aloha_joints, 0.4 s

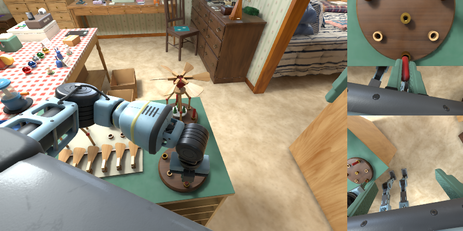R joints 126 41 -91 89 -73 103 -129, 490 -235 407, 0 0 -100, 0 -100 0, 110. L joints 86 27 -97 114 70 -83 104, 353 74 80, -1 0 -100, 26 -96 0, 13. Torso joints 491. Base. Camera 124 31 616, 65 26 -71, 38 -93 0
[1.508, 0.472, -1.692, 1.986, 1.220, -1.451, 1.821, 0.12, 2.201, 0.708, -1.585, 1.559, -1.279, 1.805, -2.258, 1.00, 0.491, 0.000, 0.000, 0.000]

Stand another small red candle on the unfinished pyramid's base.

[1.476, 0.463, -1.711, 1.956, 1.182, -1.426, 1.812, 0.00, 2.201, 0.709, -1.585, 1.559, -1.279, 1.806, -2.259, 1.00, 0.491, 0.000, 0.000, 0.000]
